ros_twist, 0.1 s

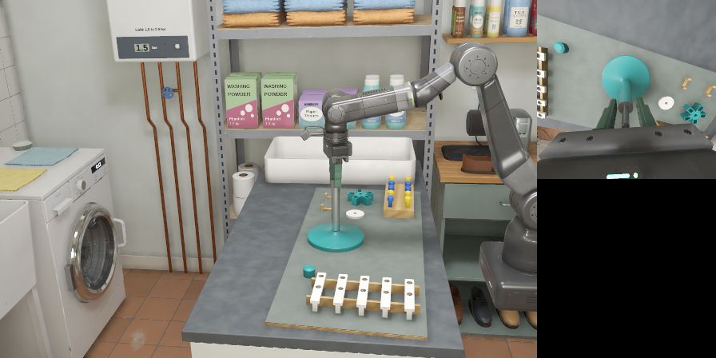R 608 -33 198, 0 0 -100, 30 -96 0, 34. Base. Camera 544 1570 819, 15 -92 -36, -99 -14 -4

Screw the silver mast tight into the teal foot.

twist: {linear: {x: 0.000, y: 0.000, z: 0.000}, angular: {x: 0.00, y: 0.01, z: 2.20}}
gripper: {position: 0.034}
cmd_vel: {linear: {x: 0.000, y: 0.000}, angular: {z: 0.00}}
